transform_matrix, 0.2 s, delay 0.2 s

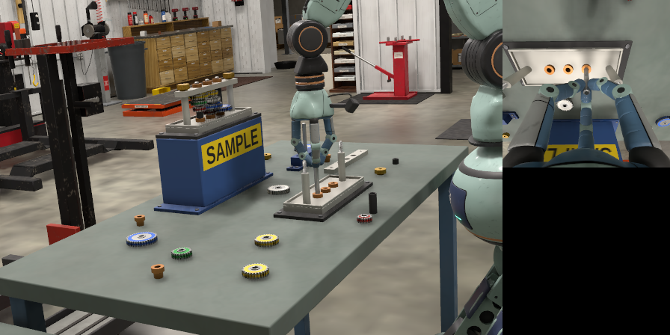R 361 81 100, -1 1 -100, 81 59 0, 4, tips 0 -10 146, 10 5 146, -8 4 146. Base. Camera 314 1521 438, 12 -96 -23, -99 -11 -8
matrix: -0.588 0.809 -0.005 0.361 0.809 0.588 0.007 0.081 0.008 0.000 -1.000 0.100; gripper: 0.004; thumb: 0.000 -0.010 0.146; index: 0.010 0.005 0.146; middle: -0.008 0.004 0.146
base: 0.000 0.000 0.000

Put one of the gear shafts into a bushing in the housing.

matrix: -0.588 0.809 -0.004 0.361 0.809 0.588 0.007 0.081 0.008 0.001 -1.000 0.102; gripper: 0.000; thumb: 0.000 -0.009 0.146; index: 0.009 0.005 0.146; middle: -0.007 0.004 0.146
